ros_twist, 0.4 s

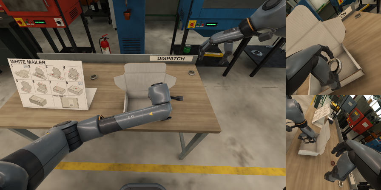R 600 -300 1150, 2 0 -100, 50 87 1, 66, tips 17 5 123, 27 88 125, 6 88 124, -16 88 121. L 533 -72 924, 0 0 -100, -100 -5 0, 30, tips 16 -14 110, 27 -77 110, 6 -45 63, -14 -43 56. Base. Head 0 50. Camera 128 0 1466, 64 0 -77, 0 -100 0

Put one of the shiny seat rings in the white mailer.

right_twist: {linear: {x: 0.000, y: 0.000, z: 0.000}, angular: {x: 0.00, y: 0.00, z: 0.00}}
right_gripper: {position: 0.066}
right_thumb: {thumb_x: 0.000, thumb_y: 0.000, thumb_z: 0.000}
right_index: {index_x: 0.000, index_y: 0.000, index_z: 0.000}
right_middle: {middle_x: 0.000, middle_y: 0.000, middle_z: 0.000}
right_ring: {ring_x: 0.000, ring_y: 0.000, ring_z: 0.000}
left_twist: {linear: {x: 0.000, y: -0.014, z: 0.001}, angular: {x: -0.01, y: -0.01, z: -0.01}}
left_gripper: {position: 0.016}
left_thumb: {thumb_x: 0.004, thumb_y: -0.001, thumb_z: 0.001}
left_index: {index_x: 0.000, index_y: 0.000, index_z: 0.000}
left_middle: {middle_x: 0.000, middle_y: 0.000, middle_z: 0.000}
left_ring: {ring_x: 0.000, ring_y: 0.000, ring_z: 0.000}
cmd_vel: {linear: {x: 0.000, y: 0.000}, angular: {z: 0.000}}
head: {pan: 0.00, tilt: 0.00}
